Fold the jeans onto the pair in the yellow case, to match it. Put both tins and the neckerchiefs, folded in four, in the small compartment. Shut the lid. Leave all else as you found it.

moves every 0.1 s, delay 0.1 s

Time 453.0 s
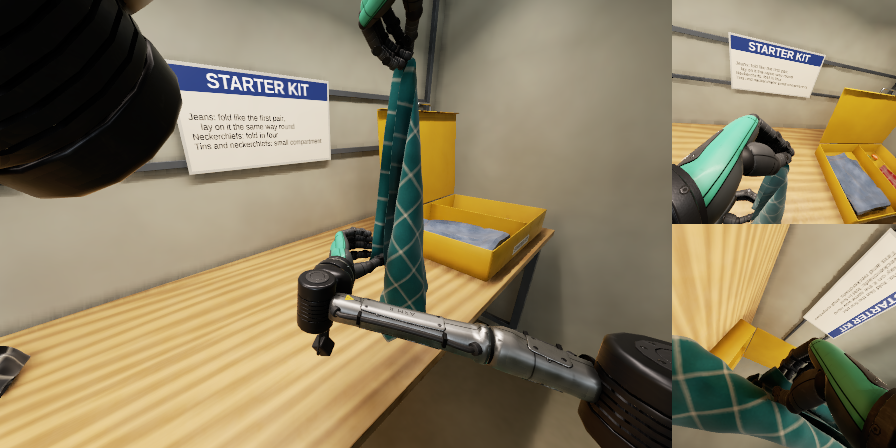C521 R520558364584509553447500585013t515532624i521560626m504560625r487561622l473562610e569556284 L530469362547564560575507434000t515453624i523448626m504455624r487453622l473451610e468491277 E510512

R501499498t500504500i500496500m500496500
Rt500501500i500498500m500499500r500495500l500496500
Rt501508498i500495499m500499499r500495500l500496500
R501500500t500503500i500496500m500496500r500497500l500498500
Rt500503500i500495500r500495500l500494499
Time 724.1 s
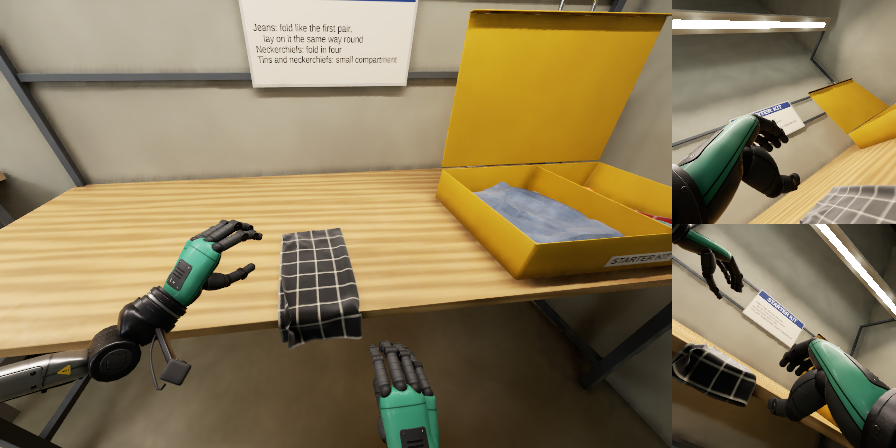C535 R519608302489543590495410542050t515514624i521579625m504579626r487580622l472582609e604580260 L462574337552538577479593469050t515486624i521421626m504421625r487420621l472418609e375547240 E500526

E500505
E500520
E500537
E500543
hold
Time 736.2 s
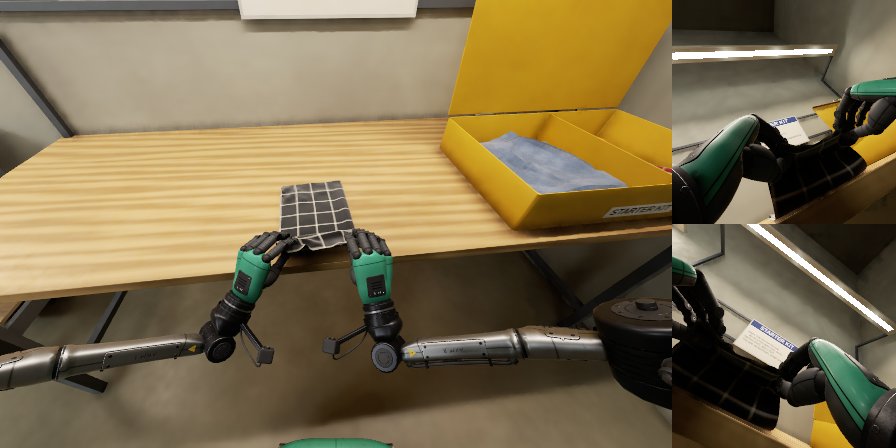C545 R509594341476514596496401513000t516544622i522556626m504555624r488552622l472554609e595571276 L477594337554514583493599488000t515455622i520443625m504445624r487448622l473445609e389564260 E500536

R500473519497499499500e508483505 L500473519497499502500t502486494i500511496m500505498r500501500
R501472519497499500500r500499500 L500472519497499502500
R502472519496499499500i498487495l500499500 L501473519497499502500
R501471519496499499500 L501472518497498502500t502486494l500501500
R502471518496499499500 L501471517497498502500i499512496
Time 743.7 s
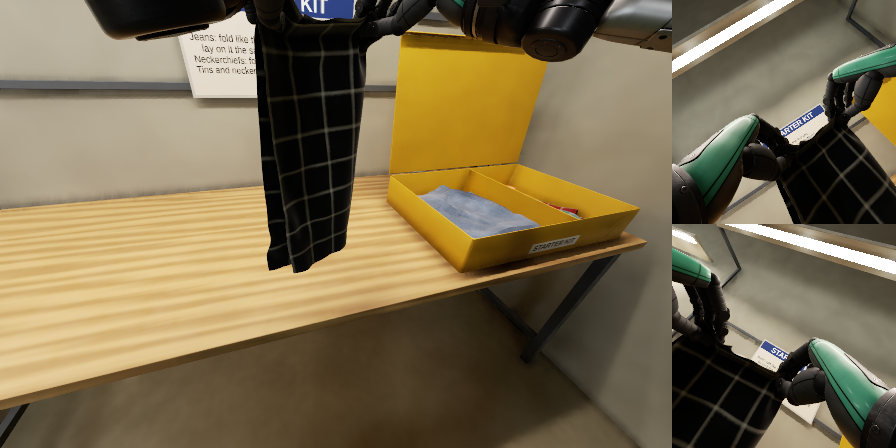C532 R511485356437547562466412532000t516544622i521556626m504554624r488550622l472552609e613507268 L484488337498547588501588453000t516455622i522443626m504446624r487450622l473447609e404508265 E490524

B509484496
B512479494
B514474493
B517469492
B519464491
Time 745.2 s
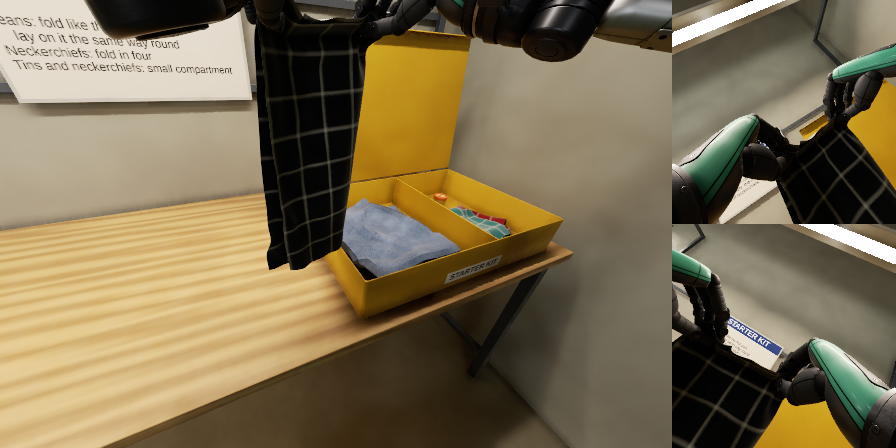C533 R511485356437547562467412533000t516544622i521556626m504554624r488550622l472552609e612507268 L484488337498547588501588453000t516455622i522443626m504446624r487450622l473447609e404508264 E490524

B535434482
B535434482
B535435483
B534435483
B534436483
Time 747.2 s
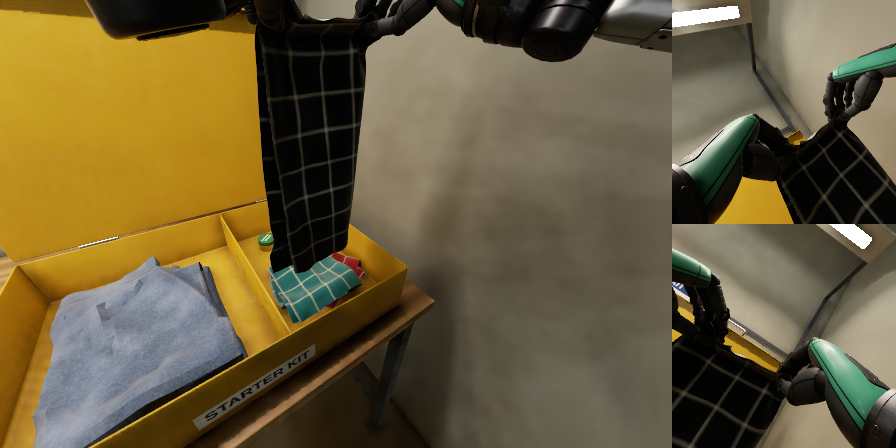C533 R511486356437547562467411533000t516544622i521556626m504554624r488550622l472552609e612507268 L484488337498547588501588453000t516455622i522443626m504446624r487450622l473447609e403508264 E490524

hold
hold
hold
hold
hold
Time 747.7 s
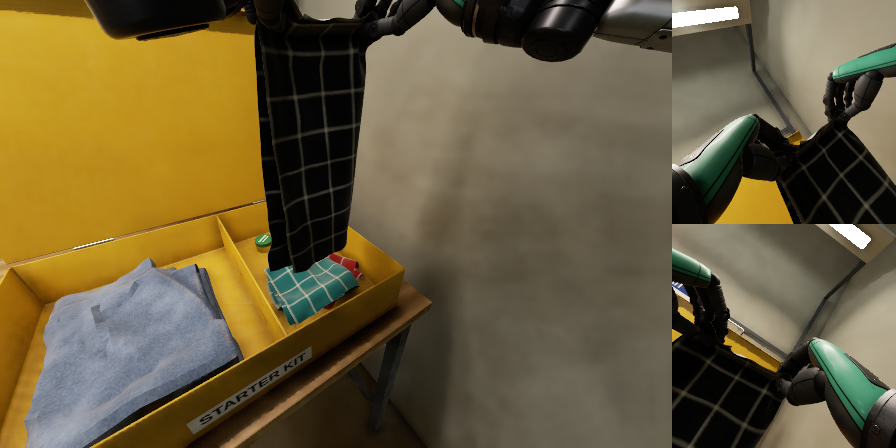C533 R511485356437547562467412532000t516544622i521556626m504554624r488550622l472552609e612507268 L484488337498547588501588453000t516455622i522443626m504446624r487450622l473447609e404508265 E490524

hold
hold
hold
R500499499500500500500 L500499499
hold
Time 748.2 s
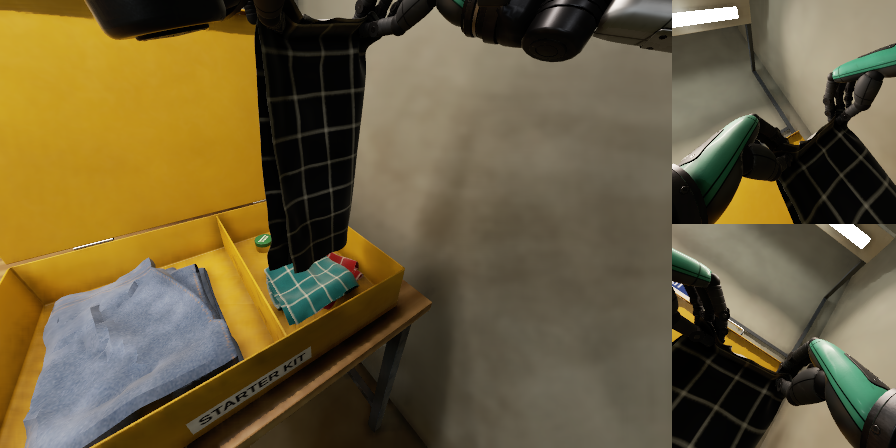C533 R511485356436546562467411532000t516544622i521556626m504554624r488550622l472552609e612507268 L484488337498547588501588453000t516455622i522443626m504446624r487450622l473447609e404508265 E490524

L500500500
R500501501
hold
hold
hold
hold
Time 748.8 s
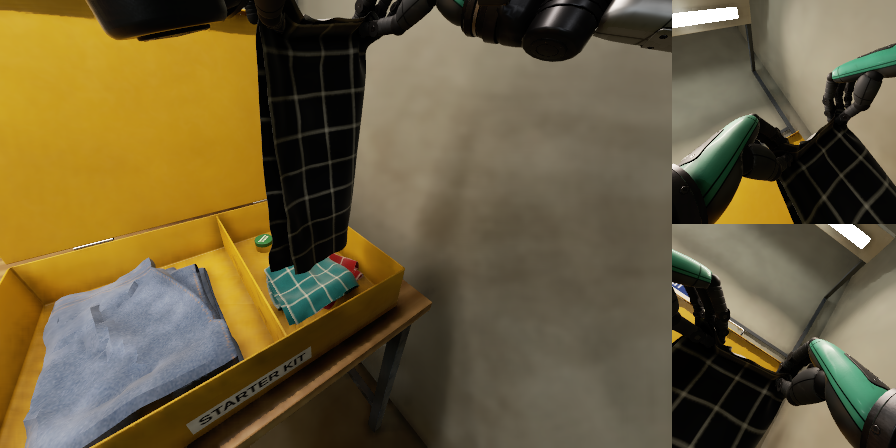C533 R511485356437547562467412533000t516544622i521556626m504554624r488550622l472552609e612507268 L484488337498547588501588453000t516455622i522443626m504446624r487450622l473447609e404508265 E490524

hold
hold
hold
hold
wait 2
R502507501 L501506501499500500500
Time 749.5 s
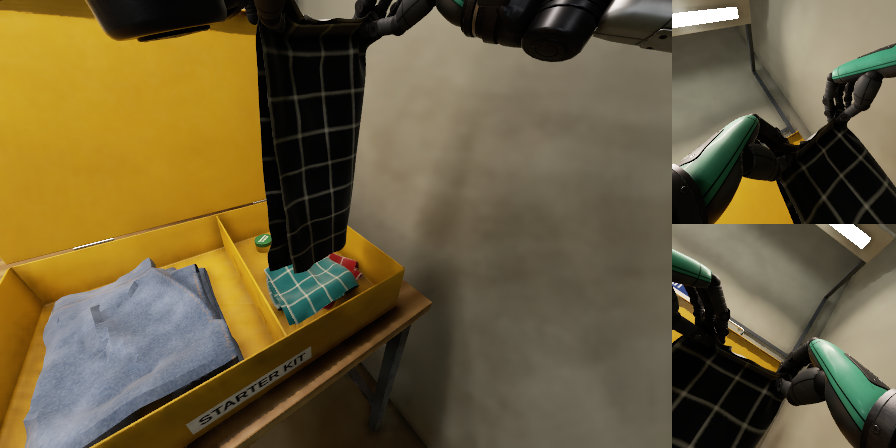C533 R511485356437547562467412533000t516544622i521556626m504554624r488550622l472552609e612507268 L484488337498547588501588453000t516455622i522443626m504446624r487450622l473447609e404508265 E490524

R504514503499500499500 L503513502
R505518504498500498500e504510502 L504517502498500500500
R504517503e503509502 L504517502
R503519503499500499500e504510501 L503517502498499500500
R502519502499500498500e503510502 L501519502
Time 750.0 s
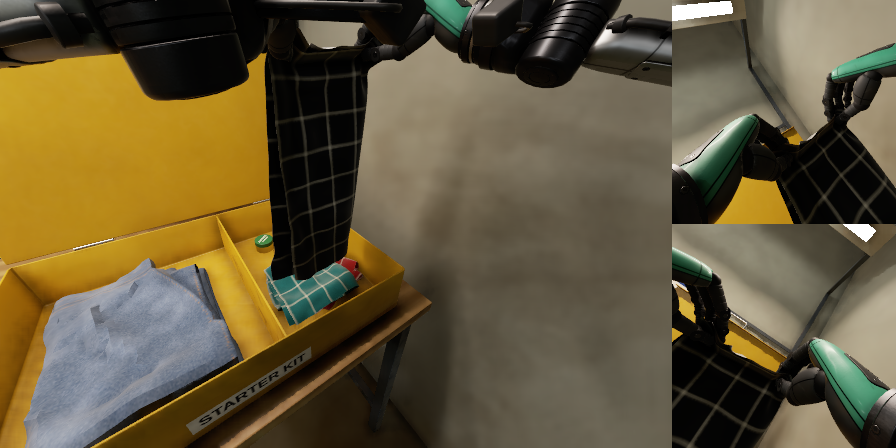C533 R513494358438549561465413534000t516544622i521556626m504554624r488550622l472552609e614512269 L486496339498550587501587450000t516455622i522443626m504446624r487450622l473447609e404510267 E490524

R502519502498501498500e503510502 L501518502498500500500
R501520502e503510502 L500519502
R500522502498500499500e502509502 L499521501498500500500
R500522502498500498500e502509502 L499522501497500500500
R499523502498500497500 L499523501496500500500
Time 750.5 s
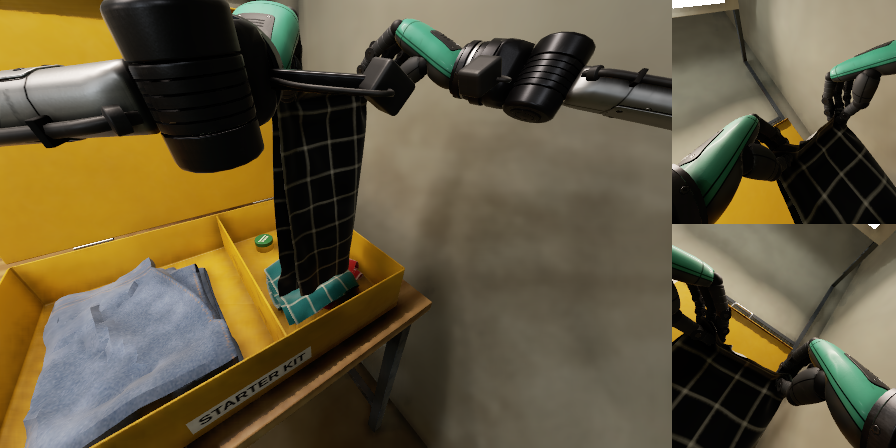C533 R513505359440553560462415537000t516544622i521556626m504554624r488550622l472552609e616517270 L486507340498553585501585447000t516455622i522443626m504446624r487450622l473447609e404514268 E490524

R499523502498500497500 L498523501496499500500
R499522502498500498500 L498521501497499500500e498505501
R498519502498500498500 L498518502497500500500
R497516504498500498500 L496514504
R495512506 L494511506498500500500
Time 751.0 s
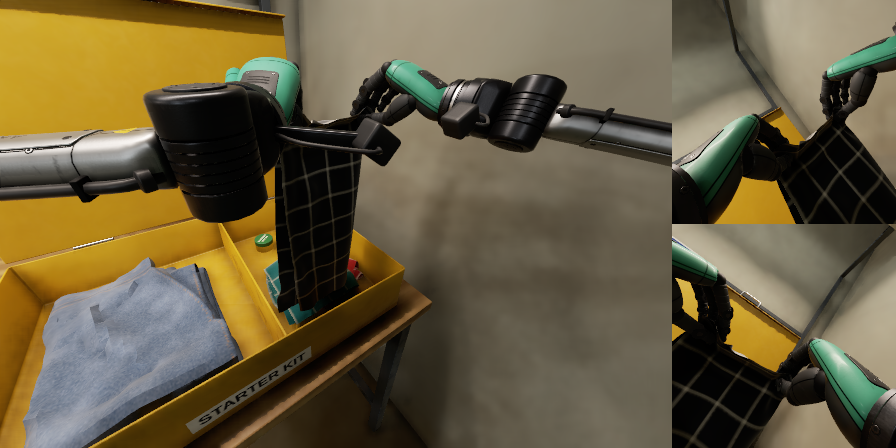C533 R512516360442557557459418540000t516544622i521556626m504554624r488550622l472552609e615521272 L485518341498557582502582443000t516455622i522443626m504446624r487450622l473447609e403518269 E490524

R493510510499500499500 L492509509
R491509513 L491509512498500500500
R490508514499500499500 L489508514
R490508515 L488506515
R489507515 L488506515499500500500e495503496
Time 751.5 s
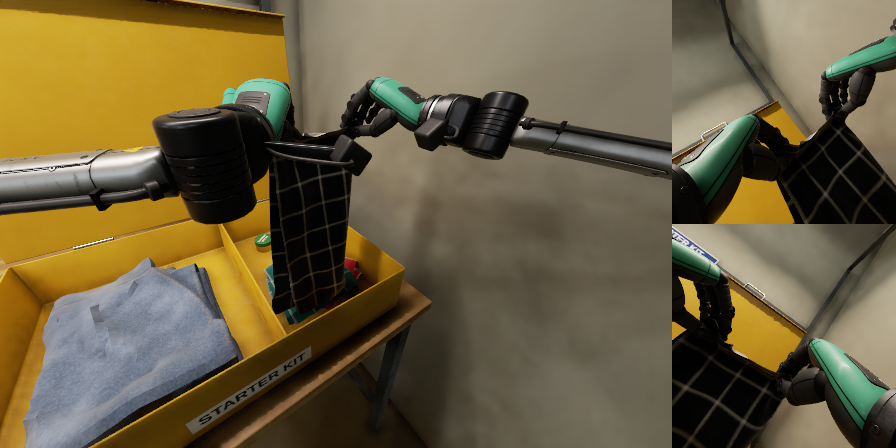C533 R507521367443559556457420541000t516544622i521556626m504554624r488550622l472552609e611521278 L481523348498559581502581441000t516455622i522443626m504446624r487450622l473447609e400522268 E490524

R489508515499500499500 L488507515e494503496
R490508515 L488507515499500500500e497502497
R490509515 L488509515498500501500e496506498
R489508516499501499500 L488507515e497504498
R489509516 L488509516499500500500
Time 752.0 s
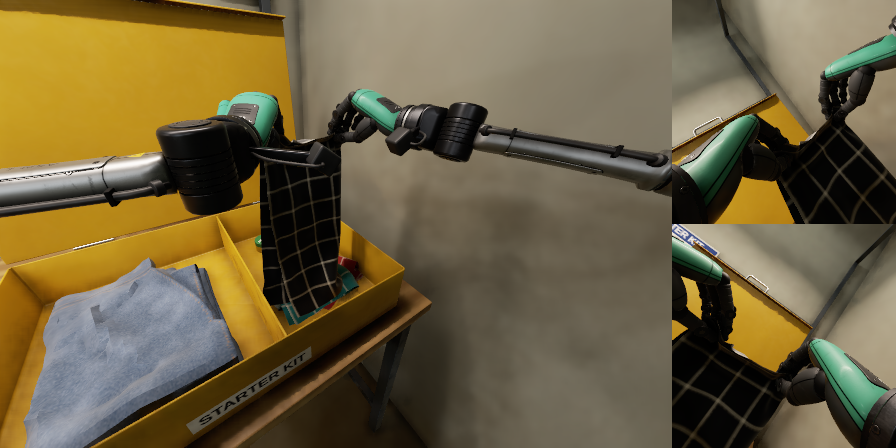C533 R501526375444561555456421543000t516544622i521556626m504554624r488550622l472552609e604522286 L475528356498561579501579439000t516455622i522443626m504446624r487450622l473447609e398524267 E490524

R489508516499500499500 L487508516499500500500
R489510516 L487509516498500500500
R489509516500500499500 L488508516
R489510516499501499500 L488509516499500500500
R490509515 L488509515498500500500
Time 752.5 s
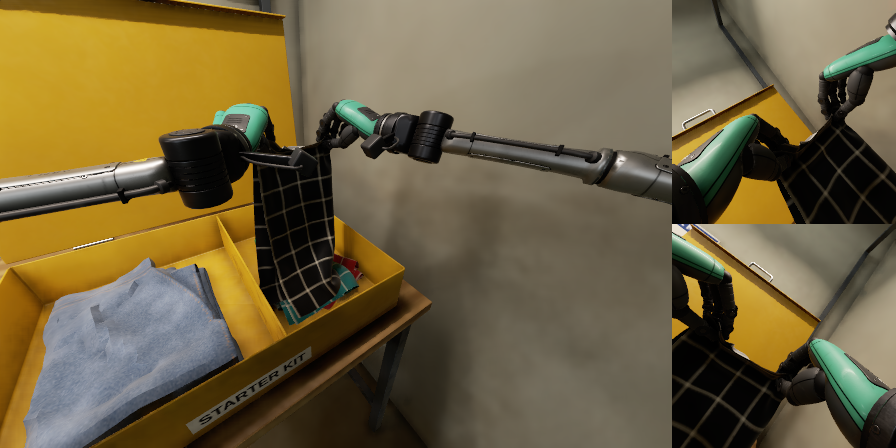C533 R495531384445563554455423544000t516544622i521556626m504554624r488550622l472552609e596523292 L469533365498563578501578437000t516455622i522443626m504446624r487450622l473447609e397527266 E490524

R490510514499500499500 L488510514
R491511513 L489511513499499500500e500501500
R492512512499500498500 L490511512498499500500e500500500
R493514511 L491512512498500500500
R492513511499500499500 L491514512497500500500
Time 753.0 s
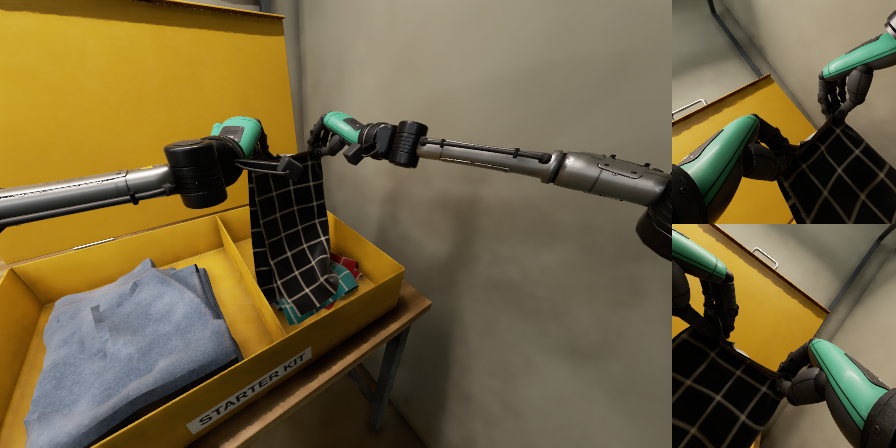C533 R490538391446566553453425546000t516544622i521556626m504554624r488550622l472552609e588524297 L464539372498566575501575434000t516455622i522443626m504446624r487450622l473447609e397529267 E490524

R492515511498500498500 L491514511
R493515510498501498500 L492514510498500500500
R493515509499501498500 L492515510498500500500
R494516510499500498500 L492515510497500500500
R494515510499500498500 L492516509
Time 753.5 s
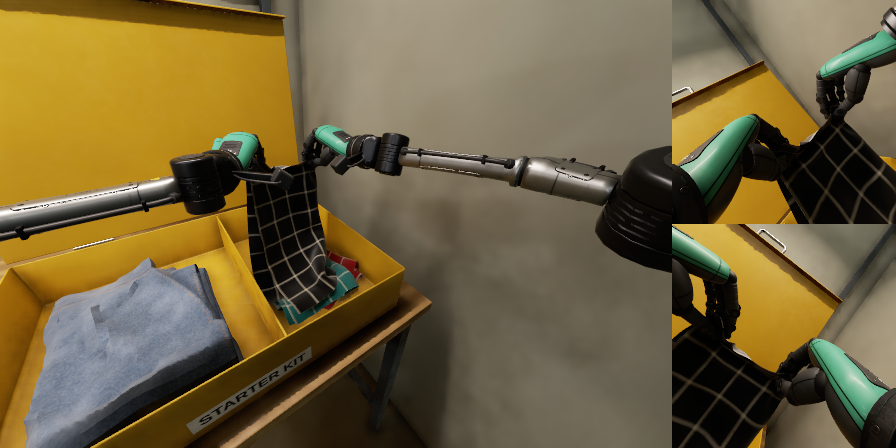C533 R486547397449569551450428548000t516544622i521556626m504554624r488550622l472552609e581525301 L460547378498569572502572431000t516455622i522443626m504446624r487450622l473447609e397533268 E490524

R494515509498500499500 L492516509498500500500
R494516508498500499500 L493516509498500500500e502502502
R494516509 L493515509498500500500
R495516509499501499500 L493515508498500500500
R495516508499501498500 L493517508
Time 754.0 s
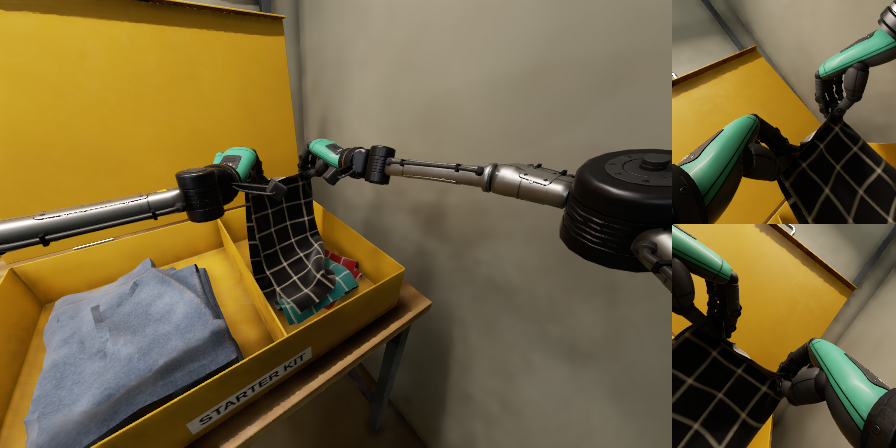C533 R482555401450572549449430550000t516544622i521556626m504554624r488550622l472552609e573528303 L456556382499572569502569428000t516455622i522443626m504446624r487450622l473447609e398535269 E490524

R495516507499500498500 L493516508498500500500
R495516507499500499500 L494517507
R495517507499500499500 L495517506498499500500
R496519506499500498500 L495518506498499500500
R497518505498500498500 L496518505497500500500
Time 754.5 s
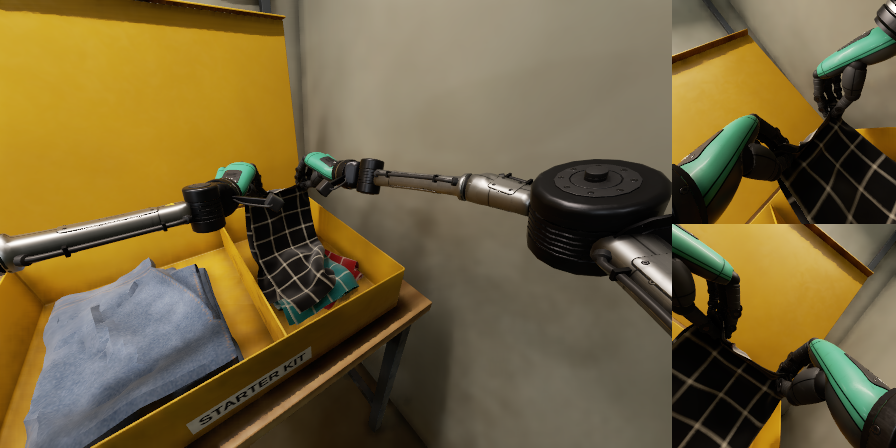C533 R480565405452574547447433552000t516544622i521556626m504554624r488550622l472552609e565531305 L454566386499574567502567426000t516455622i522443626m504446624r487450622l473447609e400539270 E490524

R498518504498501497500 L496518504496500500500e504501504
R499511502 L497511502
R500504500499500499500
hold
L499499499
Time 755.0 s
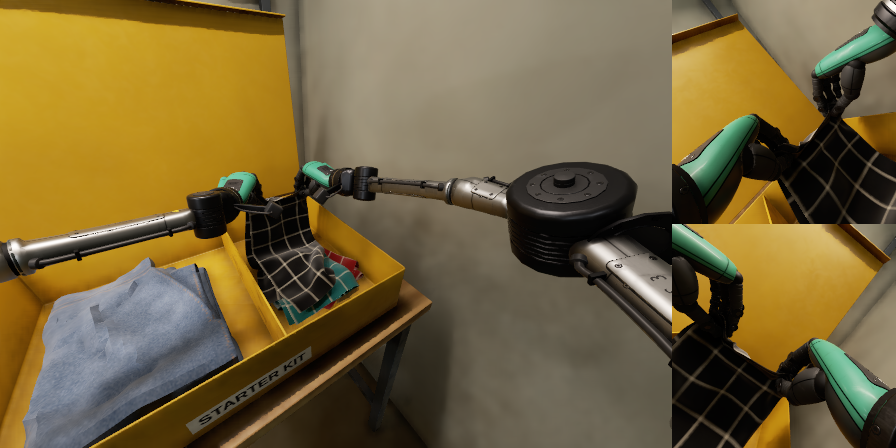C533 R479570406454577545445436554000t516544622i521556626m504554624r488550622l472552609e562532306 L453571387499576564502564424000t516455622i522443626m504446624r487450622l473447609e401540271 E490524

hold
hold
hold
R505487495501500501500 L503488495501500500500
R508475490502500502500 L507476489503500500500
R510469487503500503500 L509469486504500501500
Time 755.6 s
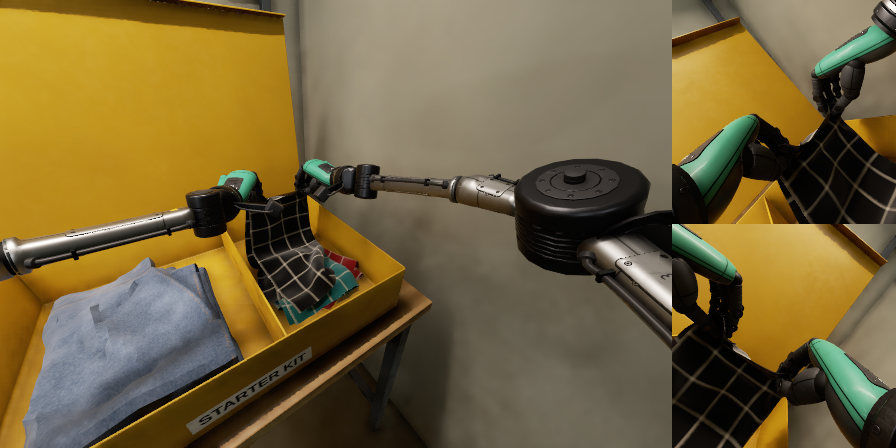C533 R480565404453576546446434553000t516544622i521556626m504554624r488550622l472552609e566530305 L454566385499575566502566425000t516455622i522443626m504446624r487450622l473447609e400538270 E490524

R511470486503500503500 L509470486503500501500
R511470487503500503500 L508472487503500500500e496488496
R510470488503500502500 L508472487504500500500e497486496
R510470487502500502500 L509471486503500500500e497488496
R511469486502500503500 L509470486503500500500e498490497
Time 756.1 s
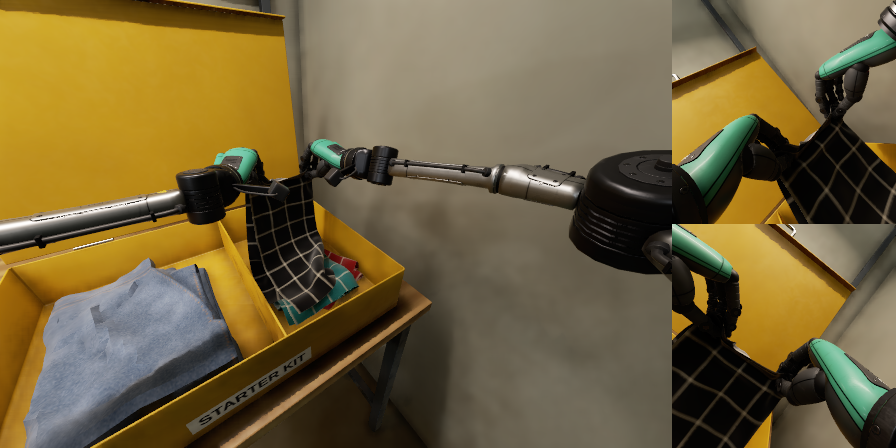C533 R485551398450571550449429550000t516544622i521556626m504554624r488550622l472552609e579526301 L459551378499571571502571429000t516455622i522443626m504446624r487450622l473447609e397533268 E490524

R511469485503500503500 L509471485504500500500e498490497
R511468486503500503500 L510470485504500500500
R512468486503500503500 L510470485504500501500
R512467485503500503500 L510470485504500501500
R512467484503500503500 L511469485504500500500
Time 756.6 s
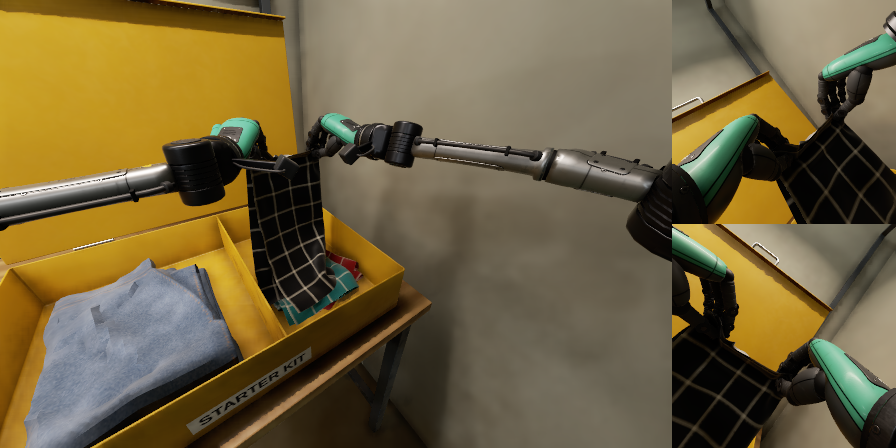C533 R491534390446565553454424546000t516544622i521556626m504554624r488550622l472552609e589522296 L464535371498565576501576435000t516455622i522443626m504446624r487450622l473447609e397528266 E490524

R512467484503500503500 L511470484504500500500e501486498
R512468484503500503500 L511470484504500500500
R512468484503499503500 L511470484504500500500
R512467484504499503500 L511470483504500500500
R512469483503500503500e514488485 L511471483504500500500
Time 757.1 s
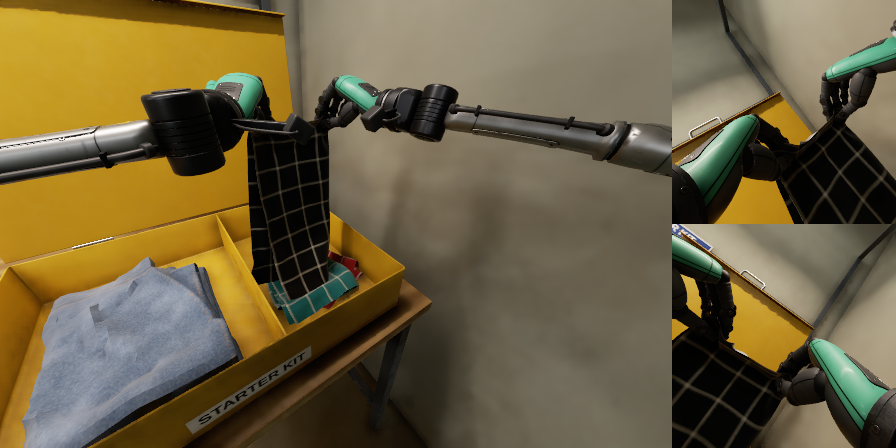C533 R497517381442559557458419541000t516544622i521556626m504554624r488550622l472552609e597516289 L470518362499559581502581441000t516455622i522443626m504446624r487450622l473447609e398521265 E490524

R512470482503500503500e513486484 L510472483504500500500
R512470482503500502500e512487484 L511472482503500501500
R512472483502500502500e511489484 L511474482503500501500
R512472483502500502500e511488483 L511472483503500500500
R512472482502500502500e511488482 L510473482503500500500
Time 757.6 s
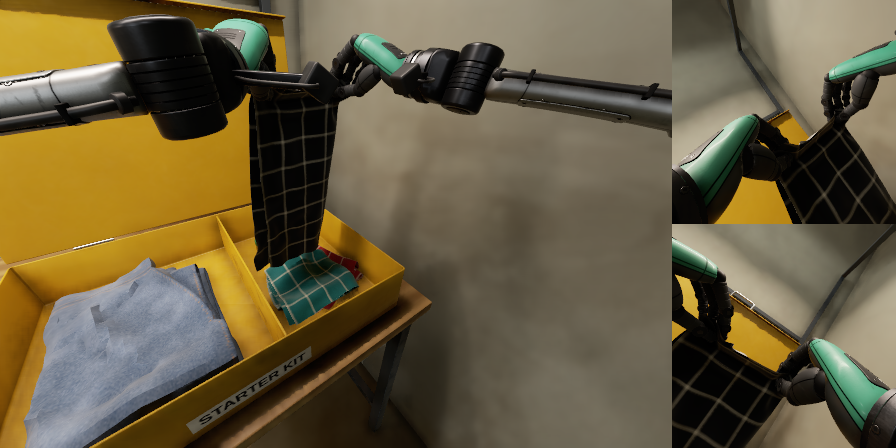C533 R503503373440554559462416538000t516544622i521556626m504554624r488550622l472552609e604511281 L476504353498554584501584446000t516455622i522443626m504446624r487450622l473447609e400515265 E490524

R511472481503500502500e510489482 L510473481503499500500
R512474481503500503500 L511475481503500500500
R512474481502500503500 L511474481504500500500
R512474481502500502500 L511475481504500500500e508485498
R511475482502500502500 L510477481503500500500
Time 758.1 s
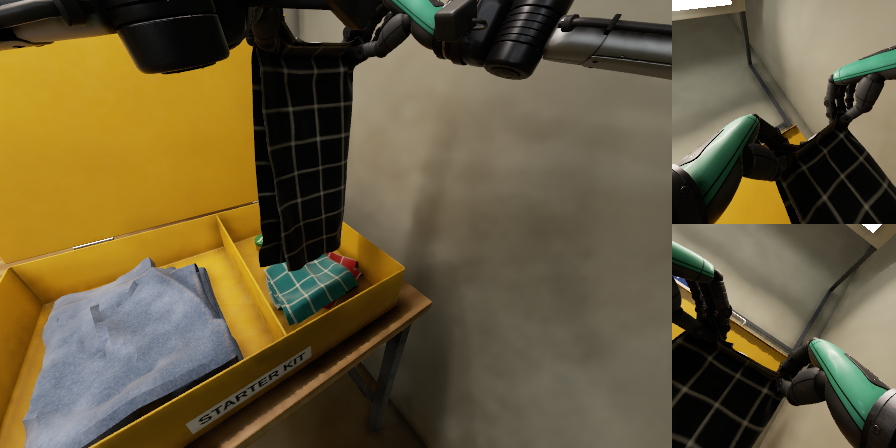C533 R509489363438548561466413534000t516544622i521556626m504554624r488550622l472552609e609506272 L482490344498548588501588452000t516455622i522443626m504446624r487450622l473447609e403508264 E490524

R507484487 L506485488
R503494495501500500500
L499500501
hold
hold
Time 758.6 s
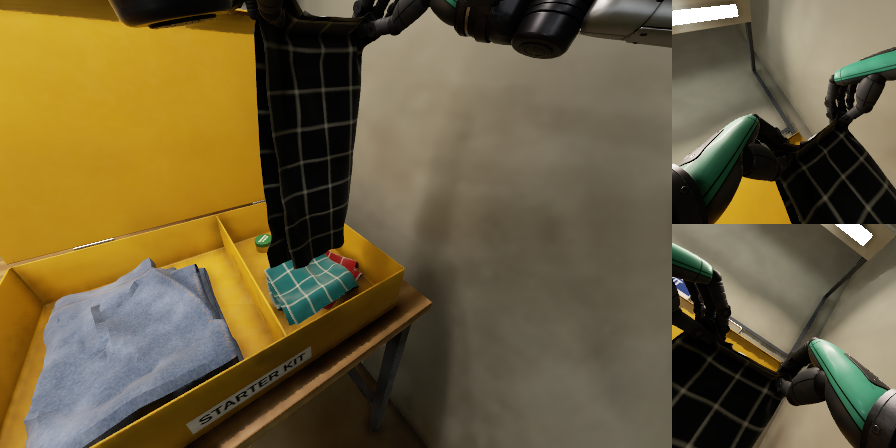C533 R510485360437547562466412533000t516544622i521556626m504554624r488550622l472552609e610504268 L484486341498547588501588453000t516455622i522443626m504446624r487450622l473447609e404506264 E490524

hold
B498499500
B490495500
B478490501
B466486501
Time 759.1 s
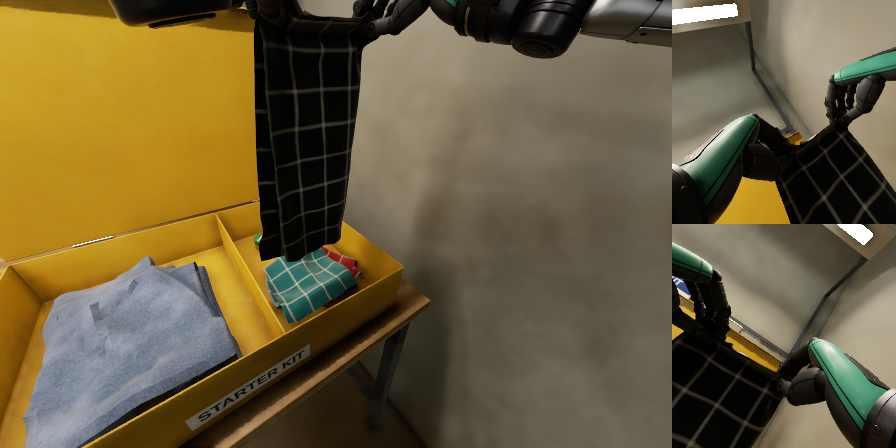C533 R510486360437548562466412533000t516544622i521556626m504554624r488550622l472552609e611504267 L484487341498548588502588452000t516455622i522443626m504446624r487450622l473447609e405506262 E490524

B458482501
B452479502
B449478502
B451479502
B456480502
